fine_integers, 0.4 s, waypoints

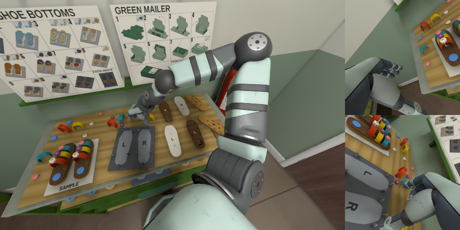R 456 -149 1030, 0 -1 -100, 86 51 0, 55, tips 13 -7 104, 13 85 105, 5 37 62, -9 34 55. L 448 357 1106, 0 0 -100, -100 0 0, 81, tips 13 10 103, 18 -89 104, 3 -89 105, -11 -90 102. Base. Head -41 49. Camera 112 -51 1454, 49 -43 -76, -66 -75 0
45551,-14854,103039,15542,27217,-107,5511,1276,-668,10420,1263,8512,10510,479,3695,6210,-858,3398,5535,44824,35690,110590,22192,-22202,-3,8060,1259,1026,10332,1776,-8897,10428,336,-8946,10526,-1057,-9014,10208,0,0,0,-7194,8586

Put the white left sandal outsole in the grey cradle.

38098,-23783,95543,8674,30151,-106,5541,1271,-655,10423,1257,8578,10489,477,3694,6199,-859,3425,5557,44850,35625,110594,22205,-22206,-2,8060,1259,1026,10332,1776,-8897,10428,336,-8946,10526,-1057,-9014,10208,-10,18,-1,-7191,8586
